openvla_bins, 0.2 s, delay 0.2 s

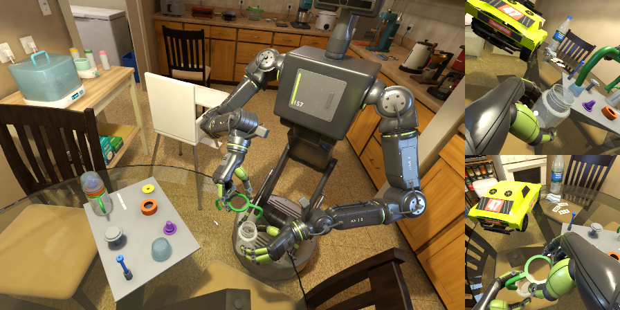R 14 128 612, 31 92 23, -82 38 -42, 36, tips 15 11 124, 15 79 125, 6 45 63, -10 43 56, -22 42 51. L 50 260 689, -87 6 48, 37 -57 74, 54, tips 16 -12 124, 21 -81 125, 4 -81 125, -13 -78 121, -28 -77 109. Base. Camera 693, 8 -77 -64

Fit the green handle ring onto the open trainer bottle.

132 144 138 128 127 125 55 128 128 128 128 128 128 128 128 128 128 128 128 128 128 128 128 128 128 128 128 128 105 128 128 128 128 128 128 128 128 128 128 128 128 128 128 128 128 128 128
